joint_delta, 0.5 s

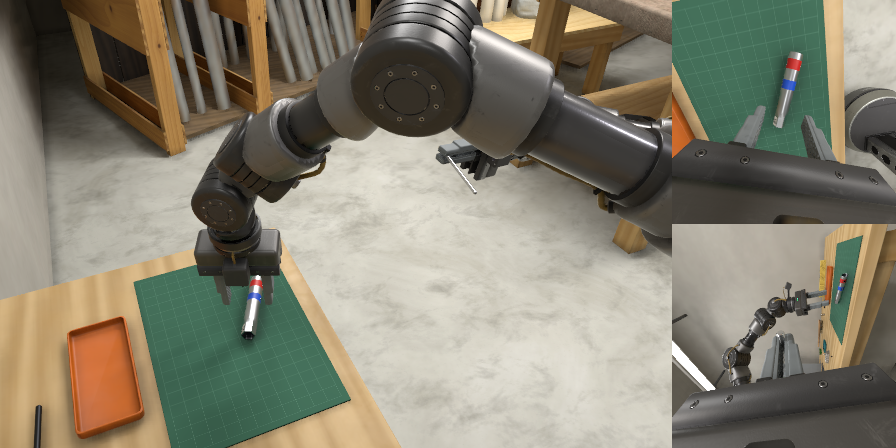R joints 60 -14 -56 53 -36 29 -56, 531 307 181, -14 98 14, 8 15 -99, 5. L joints -44 132 -21 79 -9 38 -80, 466 680 65, 13 -6 -99, -40 -91 0, 52. Torso joints 641. Camera -138 801 668, 72 -32 -61, -40 -91 0

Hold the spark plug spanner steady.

R499501500503500499500496 L429479538482519468504482
